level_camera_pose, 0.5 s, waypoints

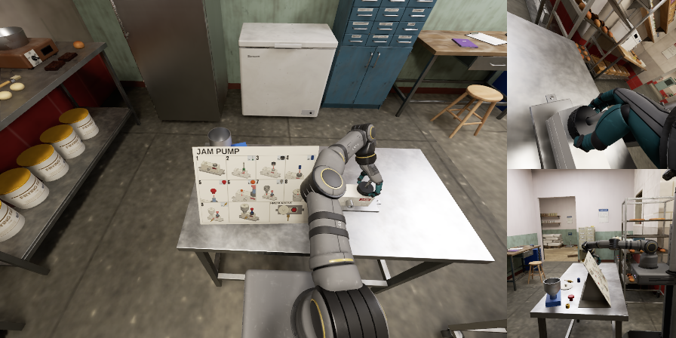R 425 648 454, 0 100 1, 46 0 -89, 47, tips 11 9 104, 19 69 105, 5 68 106. Base. Head 2 50. Camera 1546, 0 77 64, 100 0 0
R606662364500600501546500411047t500500500i500500500m500500500 B500500500 E500500

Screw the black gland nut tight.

R606662364500600500567499425061t501492500i500508500m501509500
